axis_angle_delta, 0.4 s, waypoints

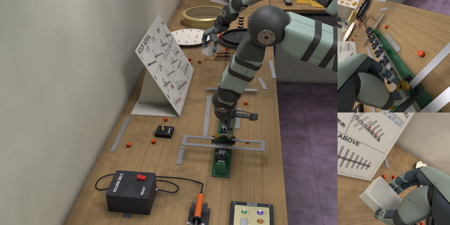R 570 -565 924, 0 0 -100, 80 -60 0, 32, tips 12 16 104, 20 61 105, 5 61 105, -9 36 47. L 441 21 878, 0 0 -100, -2 100 0, 7, tips 14 -26 105, 13 -53 106, 5 -37 53, -9 -36 47. Base. Camera 371 1168 1638, 19 -84 -51, -98 -20 -5

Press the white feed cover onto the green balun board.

right position: 0.0 0.0 0.0; gripper: 1.8; thumb: 0.2 2.6 -0.8; index: -0.1 -1.4 -0.3; middle: -0.1 -1.3 -0.5; ring: 0.0 0.0 0.0
left position: 0.0 -0.1 -0.5; gripper: 0.0; thumb: -0.1 -0.9 -0.3; index: 0.1 0.9 -0.3; middle: 0.0 0.0 0.0; ring: 0.0 0.0 0.0
base: 0.0 0.0 0.0
